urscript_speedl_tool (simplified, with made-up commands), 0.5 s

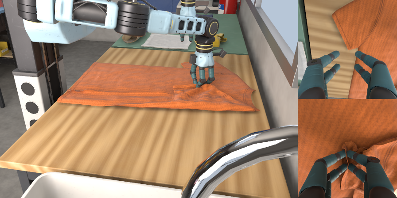R 196 476 1012, 1 100 0, 32 0 -95, 0, tips 19 -9 128, 19 6 127, -19 8 128, -19 -7 128. L 163 366 1269, 0 100 0, -8 0 -100, 36, tips 18 26 131, 19 -26 131, -19 -26 131, -19 26 131. Base. Camera 1335, 0 47 88, 100 1 0

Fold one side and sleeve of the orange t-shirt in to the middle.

right: speedl(in_tool([-0.001, 0.005, -0.001, 0.00, 0.00, 0.00]), a=5)
right: rq_move(255)
right: set_thumb([-0.001, 0.006, -0.003])
right: set_index([0.000, -0.004, -0.005])
right: set_middle([0.000, -0.004, -0.004])
right: set_ring([0.000, 0.005, -0.003])
left: speedl(in_tool([0.000, 0.000, 0.000, 0.00, 0.00, 0.00]), a=5)
left: rq_move(174)
left: set_thumb([0.000, 0.000, 0.000])
left: set_index([0.000, 0.000, 0.000])
left: set_middle([0.000, 0.000, 0.000])
left: set_ring([0.000, 0.000, 0.000])
set_base([0.000, 0.000, 0.000])
